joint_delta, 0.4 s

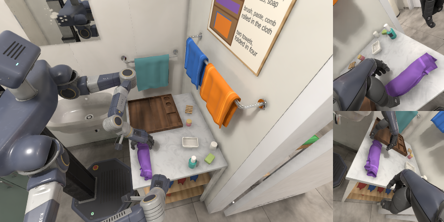R joints 79 89 -98 92 123 -64 -67, 432 -309 83, 0 0 -100, 34 94 0, 19, tips 15 23 125, 15 71 126, 6 44 74, -10 40 66, -21 39 59. L joints 1 86 -97 105 50 -90 98, 392 -77 77, -4 1 -100, -99 13 4, 76, tips 15 -1 124, 21 -92 125, 4 -92 125, -12 -93 122, -27 -93 108. Torso joints 512. Base. Camera 429 -530 850, 15 66 -74, 97 -23 -1

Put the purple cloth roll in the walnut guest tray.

R500502502501502499502501t500500500i500500500m500500499r500500500l499500500 L445467488442490470572501t500501500i500500500m500500500r500500500l500499500 T497 B500500500
